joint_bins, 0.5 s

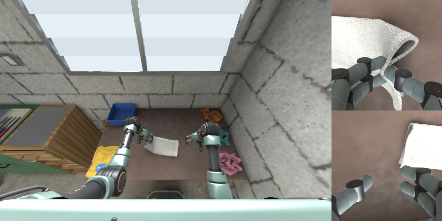R joints -2 -5 109 5 -97 -90, 442 -173 162, 17 17 -97, -2 98 17, 36, tips 0 -27 146, 12 26 146, -12 26 146. L joints 17 -4 68 16 -89 -99, 488 124 73, -7 -34 -94, 15 92 -35, 0, tips 0 5 141, 12 -8 145, -12 -6 144. Torso joints 941. Base. Head 0 50. Camera 132 1 858, 64 0 -77, 0 -100 0

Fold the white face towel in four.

128 128 128 128 128 128 74 128 128 128 128 128 128 128 128 128 134 140 120 139 129 123 0 128 128 128 128 128 128 128 128 128 128 121 107 128 128 128
